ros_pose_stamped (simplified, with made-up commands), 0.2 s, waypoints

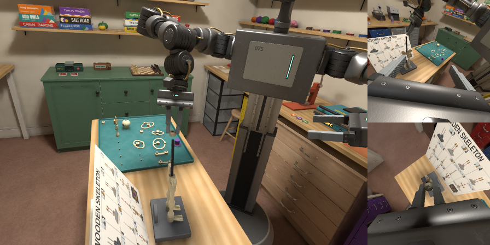R 635 -201 386, 44 19 -88, 38 -92 -1, 19. L 526 182 468, -13 -95 -28, -99 13 0, 110. Base. Camera 1179 77 726, -81 -36 -45, -44 89 8
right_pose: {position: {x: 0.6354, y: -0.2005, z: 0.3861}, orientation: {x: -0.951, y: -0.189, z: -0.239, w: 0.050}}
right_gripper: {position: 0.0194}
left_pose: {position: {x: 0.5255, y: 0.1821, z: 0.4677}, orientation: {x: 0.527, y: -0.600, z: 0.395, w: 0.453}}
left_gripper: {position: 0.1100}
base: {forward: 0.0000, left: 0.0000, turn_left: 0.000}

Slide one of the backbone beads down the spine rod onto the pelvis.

right_pose: {position: {x: 0.6480, y: -0.1846, z: 0.3840}, orientation: {x: -0.956, y: -0.165, z: -0.239, w: 0.040}}
right_gripper: {position: 0.0102}
left_pose: {position: {x: 0.5262, y: 0.1830, z: 0.4672}, orientation: {x: 0.527, y: -0.600, z: 0.396, w: 0.454}}
base: {forward: 0.0000, left: -0.0001, turn_left: 0.000}
